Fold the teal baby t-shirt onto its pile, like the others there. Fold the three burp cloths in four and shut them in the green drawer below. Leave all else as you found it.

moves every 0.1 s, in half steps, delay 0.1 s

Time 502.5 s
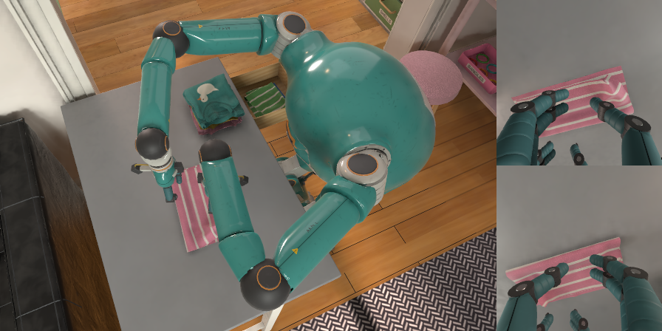C560 R455745369508600503487498599030t500476645i512523646m488523646e454678442 L480744364492600499505500400031t500524645i512477646m488477647e511684294

R513518468501474496500 L492520523501464504500
R513514468501476496500 L492516521501466504500
R512514472501478496500 L493514519501470504500
R509510480501484498500 L494512513501478504500
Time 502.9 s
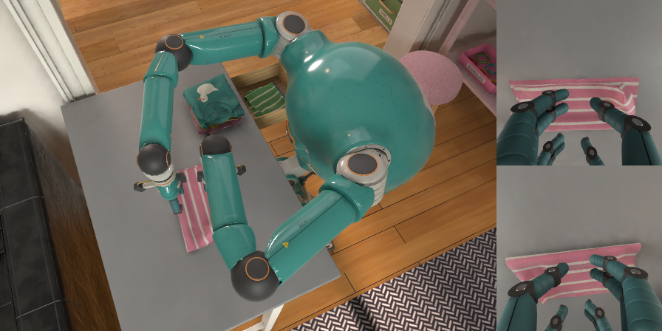C560 R457747363510599505472498596030t500476645i512523646m488523646e457682434 L479747368489599498526501404031t500524645i512477646m488477647e506687298

R507508487499490498500 L497508510501486502500
hold
R501500498500498500500
hold
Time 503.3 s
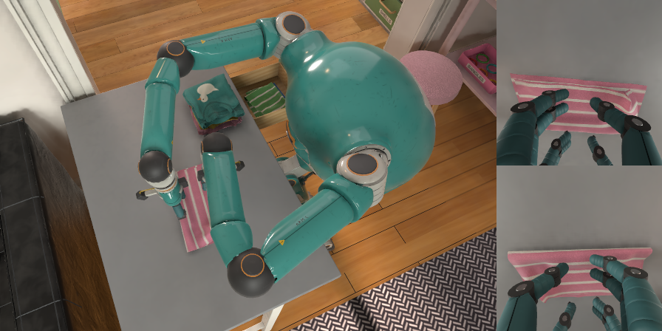C560 R458748362511599506467498594030t500476645i512523646m488523646e457683432 L478748369488599498532502405031t500524645i512477646m488477647e505688299

hold
R500506500 L500506500
R500512500 L500512500
R500520500 L500518500
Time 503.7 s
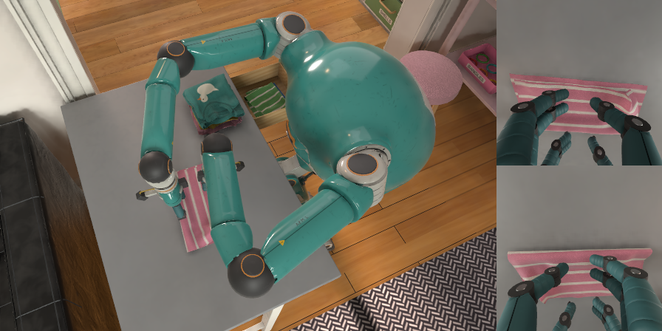C560 R458750362511599506467498594030t500476645i512523646m488523646e457684432 L478750369488599498532502405031t500524645i512477646m488477647e505689299

R500524500 L500524500
R502526501 L500526500
R502524501 L500524500
R502518501 L498518499
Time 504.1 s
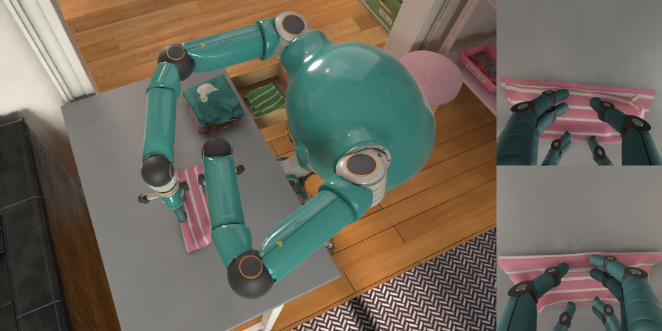C560 R458755362511599506467498594030t500476645i512523646m488523646e457686432 L478755369488599498532502405031t500524645i512477646m488477647e505692299

R500512500 L500512500
hold
hold
Rt500503500i500497500m500496500 Lt500496500i500503501m500504500
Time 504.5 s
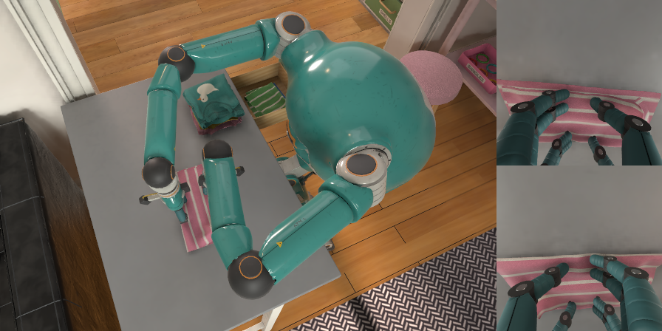C560 R458755362511599506467498594030t500476645i512523646m488523646e457687432 L478756369488599498532502405030t500525645i512478646m488477647e505692299

Rt500504500m500495500 Lm500505500
R499508502i500496500 L501506498t500496501i500504501m500505500
Rt500504500m500495500 Lt500496500i500504500m500505500
Rt500504501i500497501m500495500 Lt500495500i500505500m500505500
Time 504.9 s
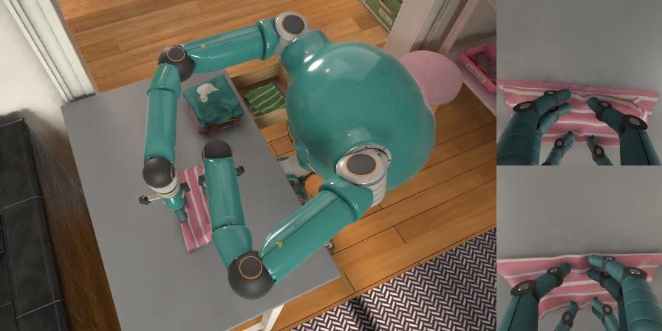C560 R458755362510599505467498594022t500480645i512521646m488518646e457687432 L478755369488599498532502405022t500520646i512481646m488482647e505692299

Ri500497501m500495500 Lt500495500m500505500
Rt500504500i500497501m500495500 Lt500495500i500504500m500505500
Rt500505500i500496500m500495500 Lt500495500i500504501m500505500
Rt500505500i500496500m500495500 Lt500495500m500506500
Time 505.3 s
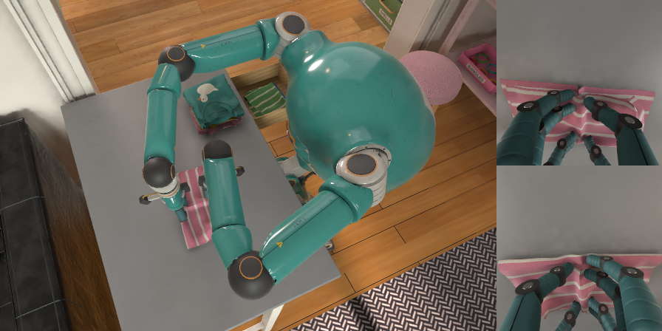C560 R458755362510599505467498594013t500485645i512518646m488513647e457687432 L478755369488599498532502405011t500514645i512485646m488488647e505692299

Rt500505500i500496500m500495500 Lt500495500i500504501m500506500
Rt500505500i500496501m500495500 Lt500495500i500504500m500506499
Rt500505500i500496501m500495500 Lt500495500i500504500m500507499
Rt500505500i500496501m500495500 Lt500495500i500504500m500507499
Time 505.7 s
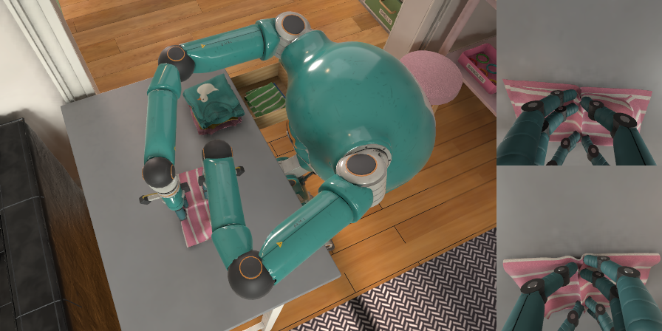C560 R458755362510599506467498595003t500490646i512514646m488507647e457687432 L478755369488599498532502405002t500509646i512489646m488493647e505692299

Rt500505500i500496500m500494500 Lt500499500i500504501
Rt500505500i500496501m500494500 Li500505500m500505499
Rt500501499i500496500 Lt500494497i500503498m500506497
Ri500495500m500497498 Lt500484492i500510495m500513493
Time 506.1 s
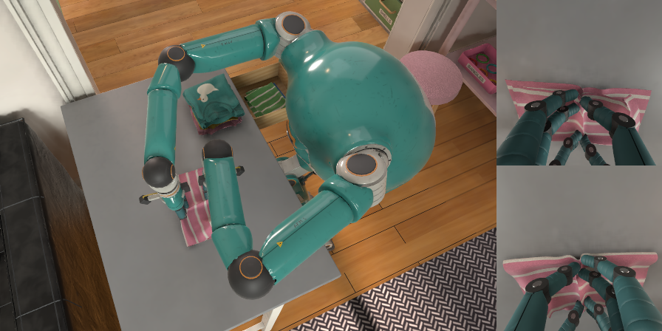C560 R458755362510599505467498595000t500492646i512510647m488505649e457687432 L478755369488599498532502405000t500510646i512491647m488494648e505692299

Rt500501499i500495500m500497498 Lt500475487i500516492m500520490
Ri500501500m500496498 L501508498t500474485i500518491m500522488
Rt500510495i500495497m500489495
Rt500519490i500488494m500482491
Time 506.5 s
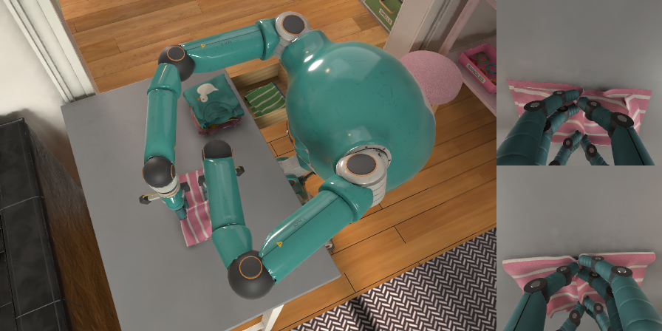C560 R458755362511599506467498594000t500492645i512507646m488504648e457687432 L478755369488599498532502405000t500506645i512491646m488494647e505692299

R498508499t500525485i500482491m500477487
Rm500478488
hold
hold
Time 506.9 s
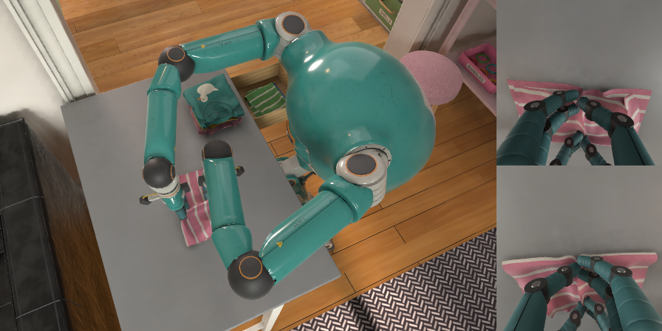C560 R459756362511599505467498594000t500494645i512505645m488503647e457687432 L478755369488599498532502405000t500506645i512492645m488494647e505692299

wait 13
R498496501 L501496498
R498482501 L501482498
R498462499 L500464500
R500446500 L502448501
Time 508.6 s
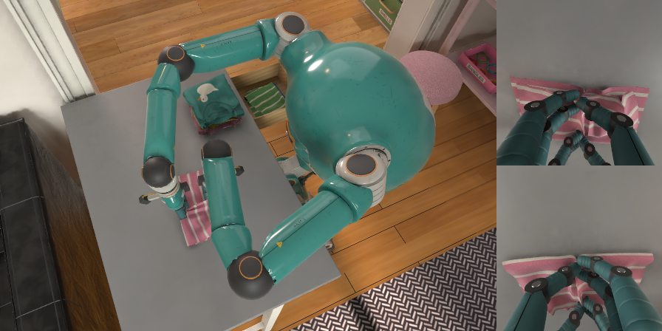C560 R458753362511599506467498594000t500494644i512505645m488502647e457685432 L478753369488599498532502405000t500505644i512492645m488495647e505690299

R500438500 L502440501e502458501
R498436499 L500436500
R498436499 L500434500
R499434498 L500434500
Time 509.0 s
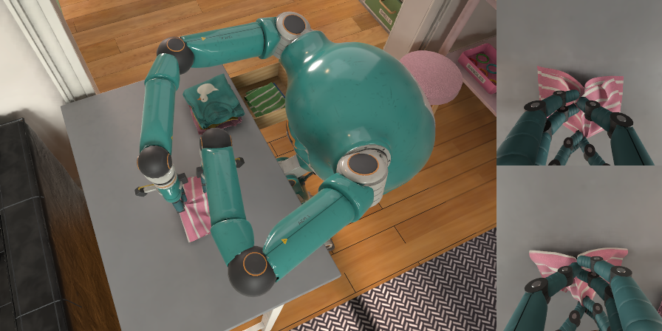C560 R458740362511599506467498594000t500494644i512505645m488502647e458678433 L478740369488599498532502405000t500505644i512492645m488495647e506682299

R501434498 L502436501
R498436499e509464496 L502438501
R498440499e511462499 L501442502
R498448499500502500500 L499448502
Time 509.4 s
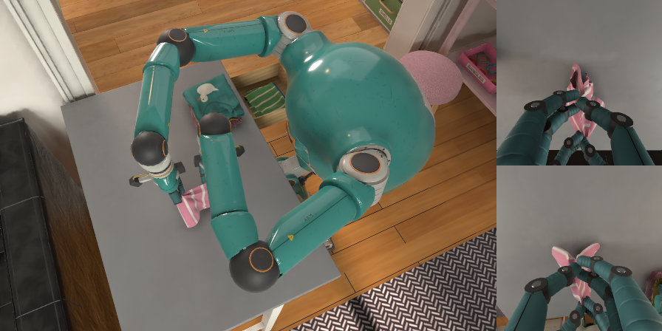C560 R458725362511599506467498594000t500494644i512505645m488502647e459670432 L478725369488599498532502405000t500505644i512492645m488495647e507675300

R498462499 L500462500
R498476499 L502476501
R498490499 L502490501
hold
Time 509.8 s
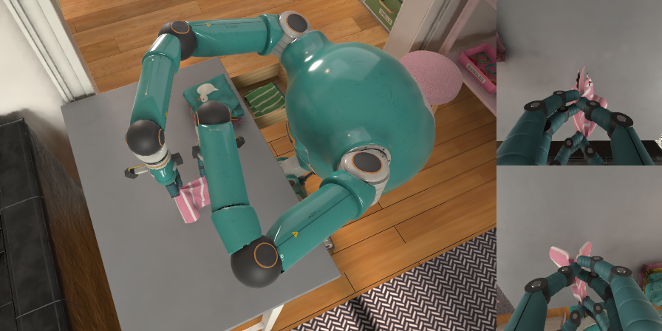C560 R459719362511599506467498595000t500494644i512505645m488502647e460667432 L478719369488599498532502405000t500505644i512492645m488495647e507672300

L500500500
hold
hold
hold
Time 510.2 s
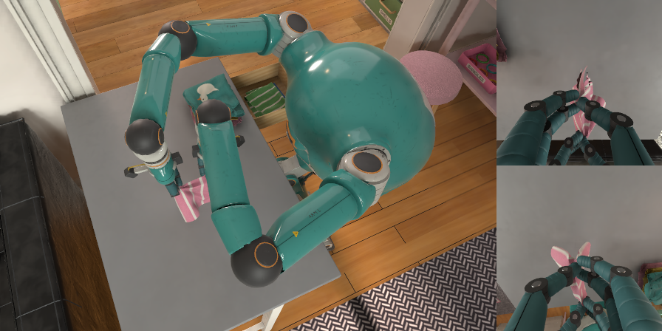C560 R458719362511599506467498595000t500494644i512505645m488502647e460667432 L478718369488599498532502405000t500505644i512492645m488495647e507672300

hold
hold
hold
hold
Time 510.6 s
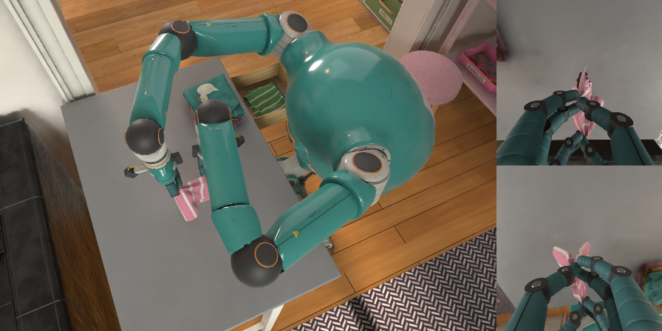C560 R458719362511599506467498595000t500494644i512505645m488502647e460667432 L478718369488599498532502405000t500505644i512492645m488495647e507672300

hold
hold
hold
hold
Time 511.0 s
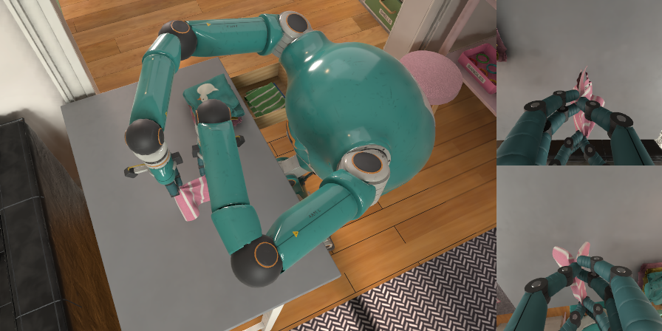C560 R458719362511599506467498595000t500494644i512505645m488502647e460667432 L478718369488599498532502405000t500505644i512492645m488495647e507672300

hold
R496496509500504500500 L500496508500504500500
R494490521500510500500 L500490515500510500500
R492484531500514500500 L499486520498514499500
R493482535500518500500 L498484524498516499500
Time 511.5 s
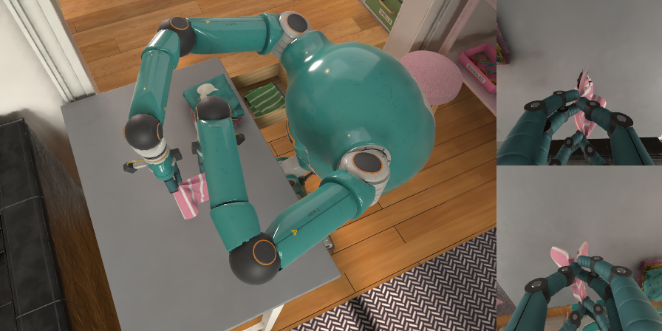C560 R458717366511599505473498596000t500494644i512505645m488502647e459666436 L478716371488599498526501404000t500505644i512492645m488495647e506671302

R492478539500520500500 L497480528500520500500
R491476543498522499500 L498476531500522500500
R491474549498524499500 L498474532500522500500
R490474553500524500500 L495474534500524500500e486482529
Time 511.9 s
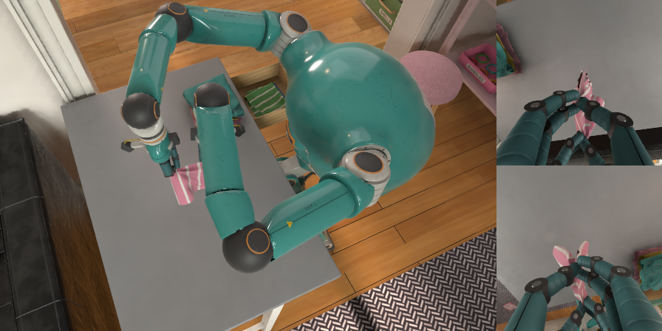C560 R456711376512599502490499600000t500494644i512505645m488502647e457663447 L477711378488599500510501400000t500505644i512492645m488495647e503669307

R490472553500524500500 L495474536500526500500
R492472554500526500500 L495474536500526500500
R492472554500526500500 L495472536498524499500
R493472552500526500500 L495474534498524499500
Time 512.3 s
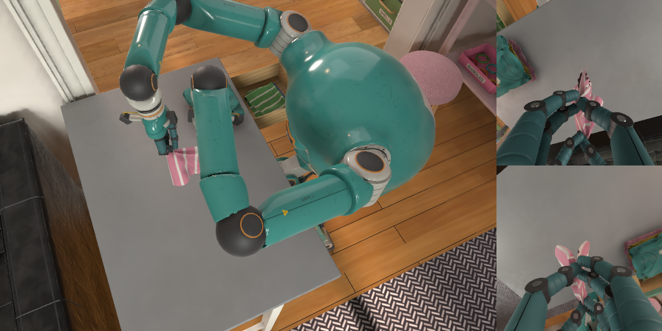C560 R455705386512599500506500600000t500495644i512505645m488502647e457660459 L476705385488599501493501400000t500505644i512492645m488495647e500666314

R493474550500524500500 L494474531500524500500
R494476548500524500500 L494476531500522500500
R495478544500522500500 L494478530499520502500
R496480540500518500500 L495480526499518502500
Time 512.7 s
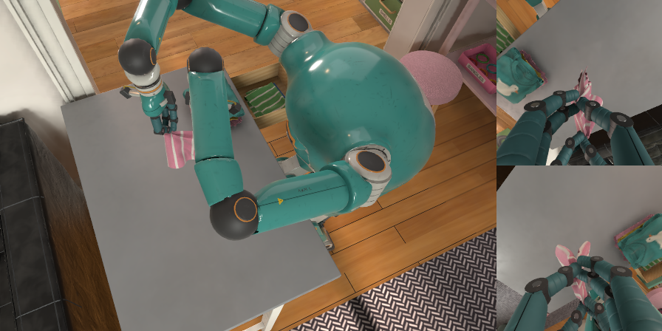C560 R454700396512599497523500597000t500495644i512505645m488502647e458658469 L475700391489599503477500403000t500505644i512492645m488495647e497663321

R498482532500516500500 L495484519500516500500e497486518
R497486526500512500500 L496488515500512500500e502478517
R498492516500508500500 L497494510
L499498504500502500500
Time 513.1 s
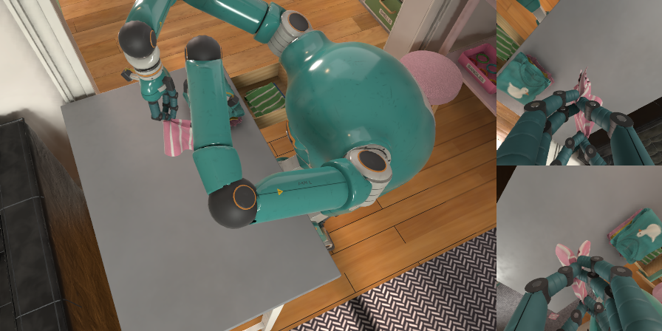C560 R454697401511599496531501595000t500495644i512505645m488501647e459657475 L474697395489599504469500405000t500505644i512492645m488495647e497660324

hold
hold
B499500498
B498500492
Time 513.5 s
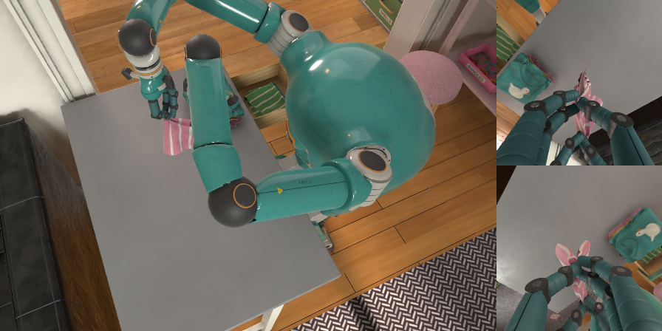C560 R454697402511599496531500595000t500495644i512505645m488501647e459657475 L474697395489599504469500405000t500505644i512492645m488495647e497660324

B495500481
B492500469
B489500459
B487500450
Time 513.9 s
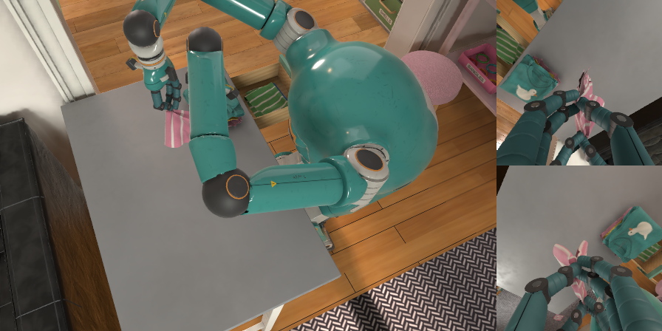C560 R456697413511599495539500592000t500495644i512505645m488501647e467657485 L475697404489599505461500408000t500505644i512492645m488495647e493660331

R500500500t500522487 B485500441
B483500434
L502500501 B481500428
B481501424
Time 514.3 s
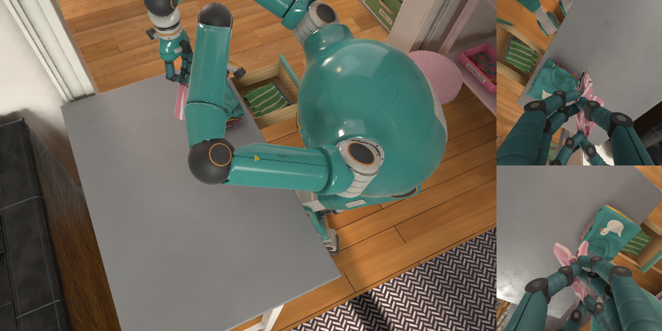C560 R464697437510599493556500583000t500495644i512505645m488501647e489657507 L482697425490599507444500417000t500504644i512492645m488495647e485660351

B480501421
Ri500485492 B480501421
B479500421
B480500423
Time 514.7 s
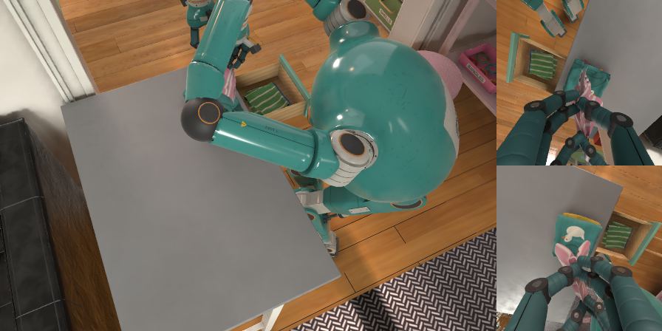C560 R481697465508599491574500567000t500495644i512505645m488501647e522657526 L495697449492599509426500433000t500504644i512492645m488495647e480660376

B482501428
B483501434
B485500441
B487500448
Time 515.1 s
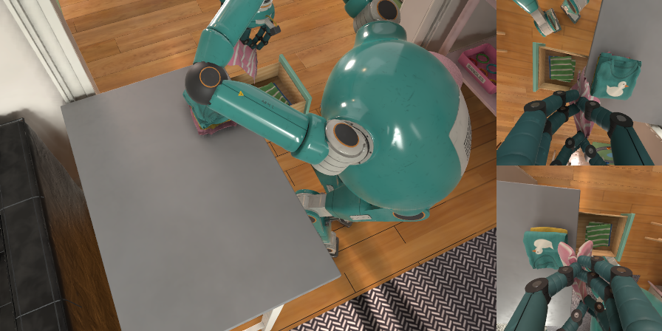C560 R500697484506599490586500551000t500495644i512506645m488501647e552657536 L510697466494599510414500449000t500504644i512492645m488495647e481660397

B489500457
B492500468
B495500479
B497500490
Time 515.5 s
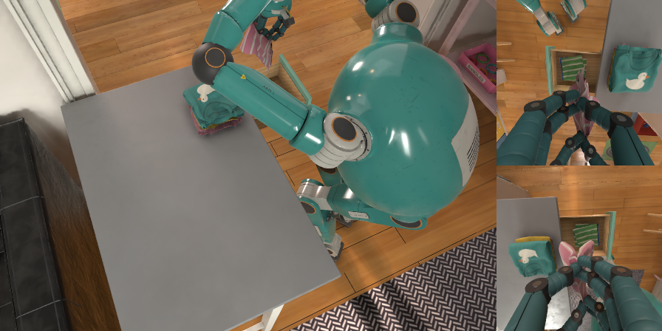C560 R511697493505599489591501542000t500495644i512506645m488501647e568657539 L520697473495599511409500458000t500504644i512492645m488495647e483660408

hold
hold
hold
hold
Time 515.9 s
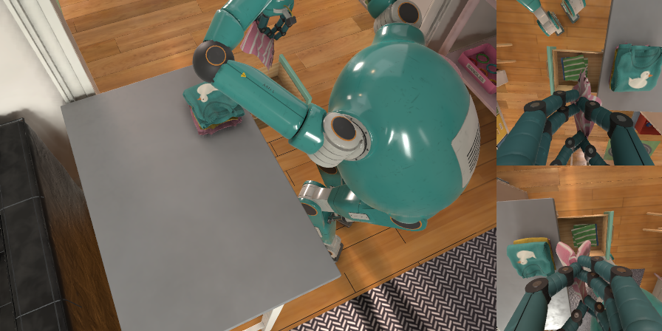C560 R511697493505599489591500542000t500495644i512506645m488501647e569657539 L520697473495599511409500458000t500504644i512492645m488495647e484660408

hold
R500500500 L500500500
hold
hold
Lm500521489
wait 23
R502512501 L502512499
R504526501499500502500 L504526499499500502500
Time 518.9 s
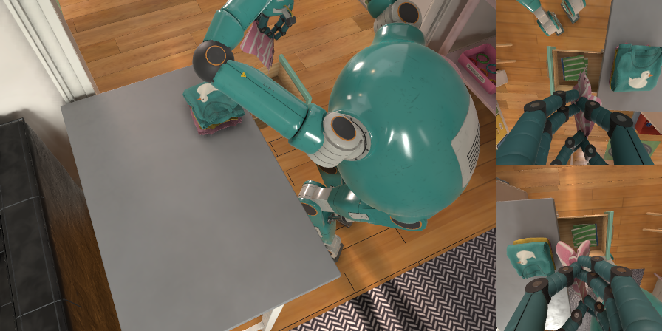C560 R511698493505599489591500542000t500495644i512506645m488501647e569657539 L520698474495599511409500458000t500504644i512492645m488495647e484661408

R505544503497500503500 L504544501499500504500
R505556503 L506556502499502504500
R505566503499502504500 L506566500499502504500
R503568503498502506500 L504570499497502505500
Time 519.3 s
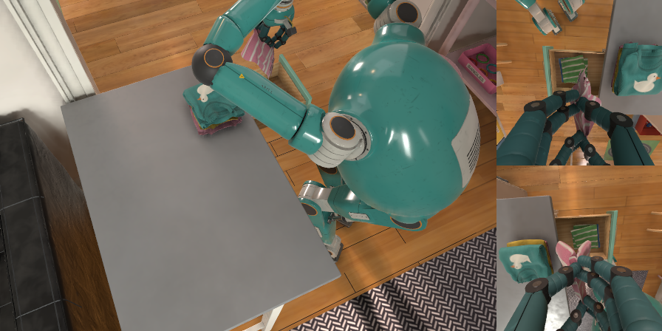C560 R512710493502599488591503541000t500495644i512506645m488502647e571662543 L521709474492599510409497459000t500504644i512492645m488495647e482666410

R501570502496500507500 L504572499496500507500
R499574502496500507500e514528518 L502572499498500508500e499526512
R499576502496500509500 L501576498498500508500e497526510
R498576501496500509500 L501576498496500509500
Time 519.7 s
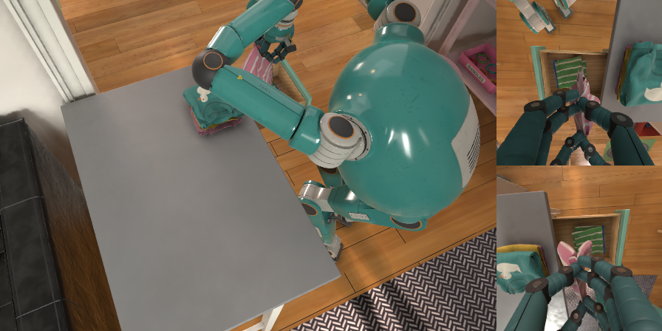C560 R513727493496599485591510541000t500495644i512506645m488502647e573669547 L521727474486599507409490459000t500504644i512492645m488495647e482672413

R498574501496500509500 L499574498496500509500
R496570501495502511500 L497570497496500509500
R492558498494502515500 L495560497494502513500
R490550497493500517500 L491550496493502517500
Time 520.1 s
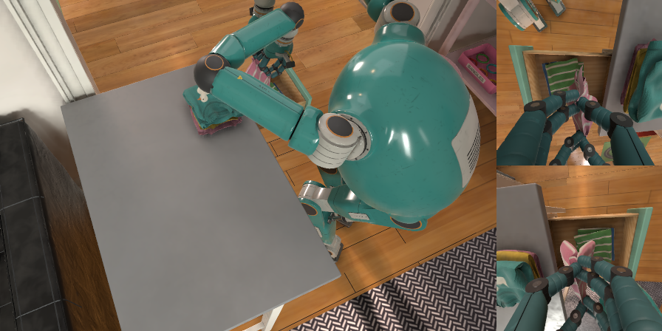C560 R512740493489598481590518540000t500495644i512506645m488502647e576676550 L520740473479598504410482460000t500504644i512492645m488495647e483679417

R481544493491500518500 L484542492493500519500
R472538488490500522500 L474538487491500520500
R466530487490500522500 L467532483490500522500
R466522487493500519500 L465524484491500520500
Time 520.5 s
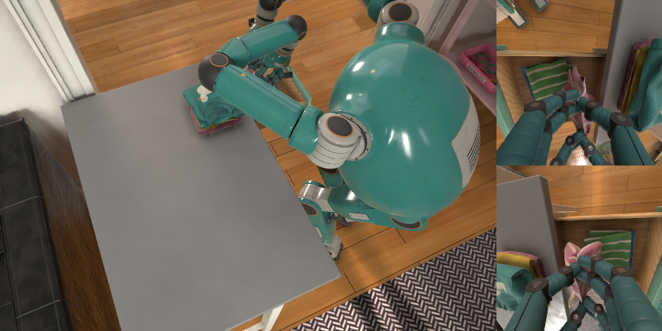C560 R506748490476594475586533539000t500495644i512506645m488502647e577682552 L515748471465594498414467462000t500504644i512492645m488495647e484681420

R472514488494502515500 L473514487494500515500
R481508493496502509500 L482508491496500509500
R490504497498500506500
hold
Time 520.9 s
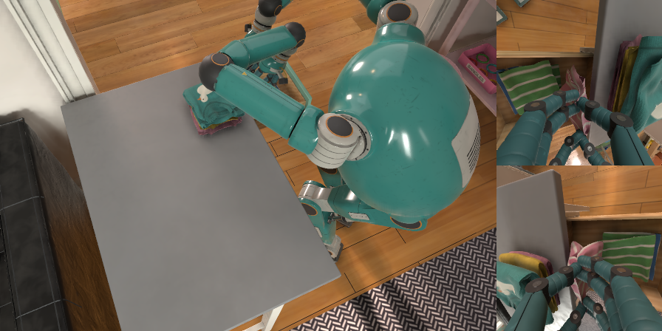C560 R502750488468591472583540538000t500495644i512506645m488502647e576685552 L511750469458591495416460463000t500504644i512492645m488495647e484682420

hold
hold
hold
hold
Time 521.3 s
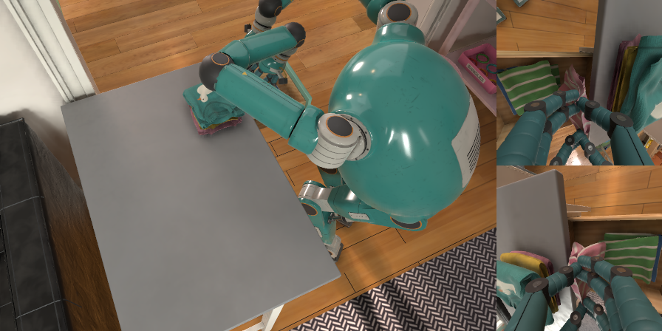C560 R502750488468591472583541538000t500495644i512506645m488502647e576685552 L511750469458591495416459463000t500504644i512492645m488495647e484682421

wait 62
R501504502 L500506500
R503512503 L502512501
R507520504e502500501 L508520502
R511524505 L512522503
R516520508501500498500 L517522507501500498500
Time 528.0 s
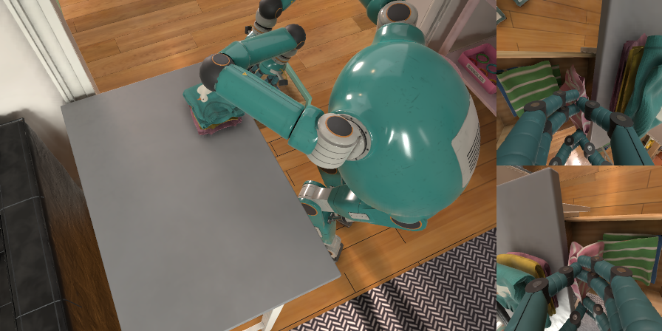C560 R503753489468591472583541538000t500495644i512506645m488502647e577686552 L512754469458591495416459463000t500504644i512492645m488495647e485684422

R524520512501500496500 L524520511503500497500e512510518
R527518515502500494500 L528518512503498495500e512510518
R529518516502502494500 L530516512502500494500e512510518
R527518513504502493500 L530518512502500492500
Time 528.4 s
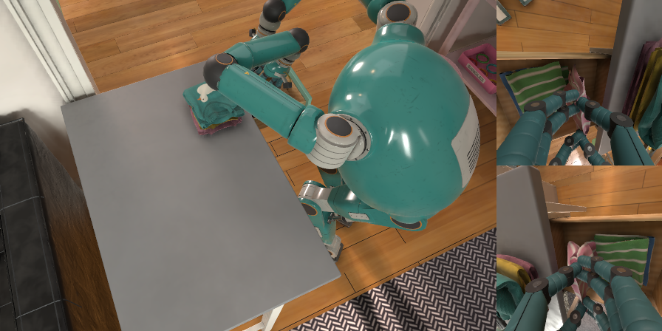C560 R508758491471592473584538538000t500495644i512506645m488502647e581687554 L517758472461592496416462462000t500504644i512492645m488495647e487687426

R526518513504500491500 L528518512504500491500
R526520513505500489500 L526518511504500491500
R526520513504500491500 L524518511504500491500
R524520512505500489500 L526520511505500489500
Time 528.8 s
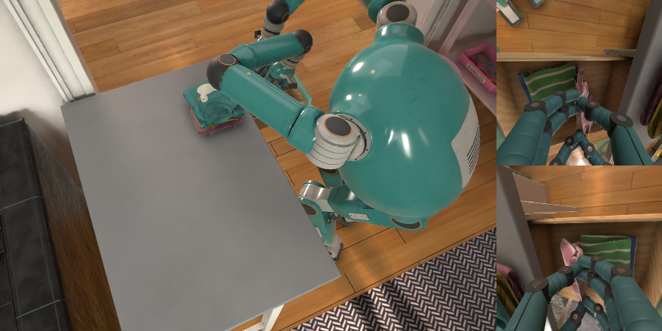C560 R514762494477594476587531539000t500495644i512506645m488502647e582687554 L522762474466594498413468461000t500504644i512492645m488495647e489690427

R522520512505500489500 L524520511505500489500
R518520511505500489500 L521518508505500489500
R520520511505502489500 L521520508506500487500
R520520509506502487500 L521520508506500487500
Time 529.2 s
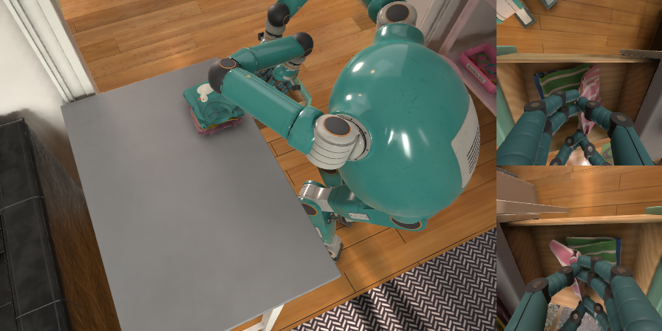C560 R518766496484596479589523540000t500495644i512506645m488502647e582688554 L527766476474596502411477460000t500504644i512492645m488495647e488695427

R520522511507500487500 L521522508505500489500
R520524511507500489500 L523522508505500489500
R520524511505500489500 L523522508505500489500
R518522511505500489500 L521522508505500489500
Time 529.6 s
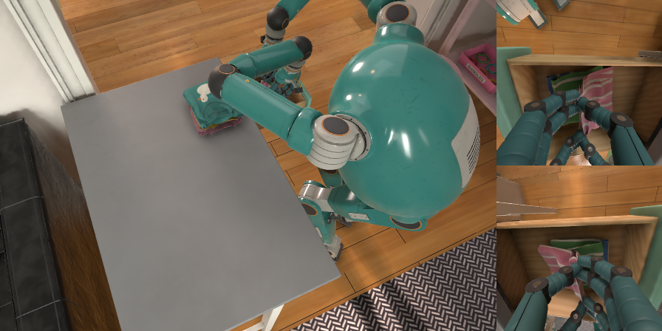C560 R523771498492598483590514541000t500495644i512506645m488502647e581690554 L532771478482598506410485460000t500504644i512492645m488495647e489700427

R516520510504500491500 L517520507505500489500
R513516507504500493500 L513516506
R507510506 L508510502501500496500
L506506502
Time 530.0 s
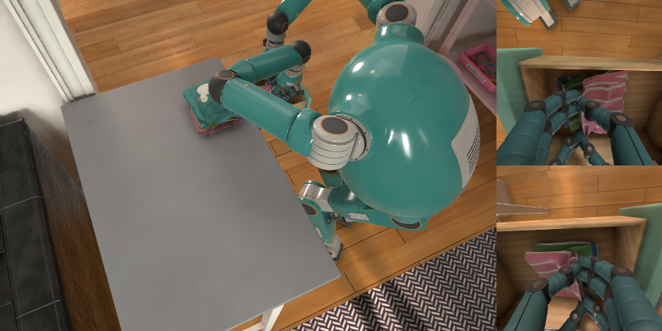C560 R526775499498599486591508541000t500495644i512506645m488502647e580691554 L535775480487599508409492460000t500504644i512492645m488495647e489703426

R499502504501502498500
R499500502
hold
Rt500521487 Lt500479487i500517492
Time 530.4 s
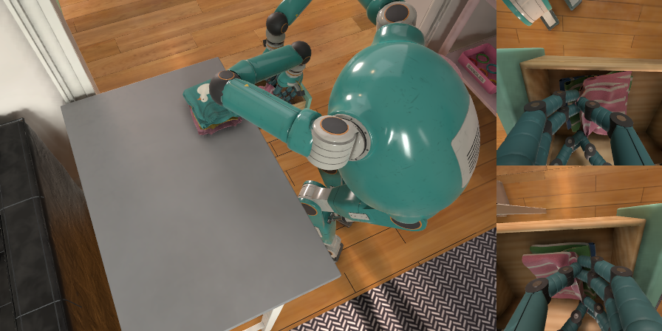C560 R527775499499599486591507541000t500495644i512506645m488502647e580691554 L535775480488599508409493460000t500504644i512492645m488495647e489703426

Rt500513492i500491496m500489493 L501498498501498498500t500487492i500511495m500513493
R499500504t500497499i500504500m500505498 Lt500503498i500498499m500497497
R501500504502500499500t500486501i500513501m500516500 L502500501501500498500t500515501i500490501m500487499
R503500503503500497500t500484502i500514502m500517501 L504500501501500496500t500517502i500488501m500485500
